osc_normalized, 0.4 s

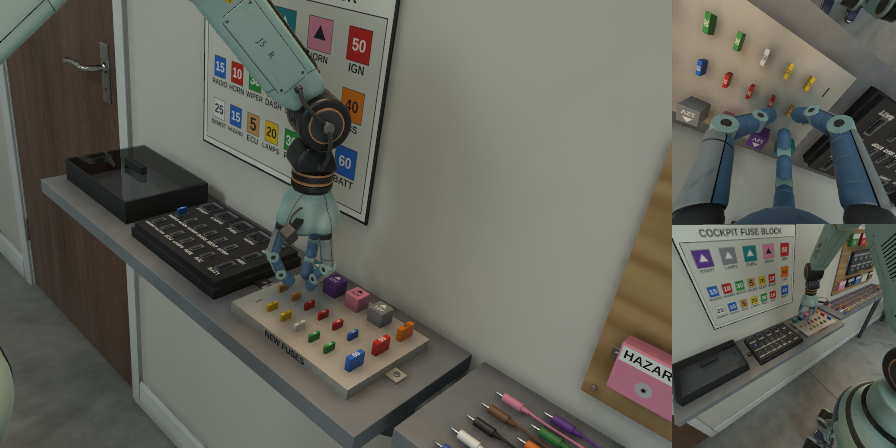R 395 -303 66, 0 1 -100, 27 96 1, 21, tips 0 -19 146, 16 9 146, -16 9 146. Base. Camera -297 -698 552, 80 40 -44, 49 -86 11

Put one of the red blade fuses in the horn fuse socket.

[-0.028, -0.096, -0.065, 0.000, 0.000, 0.000, 0.70, 0.000, 0.000, 0.000, 0.000, 0.000, 0.000, 0.000, 0.000, 0.000, 0.000, 0.000, 0.000]
